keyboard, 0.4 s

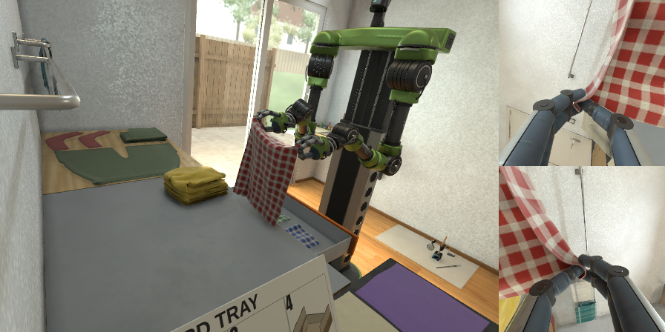R 58 189 999, -81 -15 -57, 12 -99 9, 0, tips 0 -4 145, 12 3 148, -12 2 147. L 199 233 827, -76 -15 -63, -26 96 10, 0, tips 0 2 145, 12 -3 147, -12 -5 147. Base. Camera 1382, 4 36 93, 99 -12 0

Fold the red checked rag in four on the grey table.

R> a8 r8 w8 k1 q1 j1 L> a10 r31 k7 e1 l3
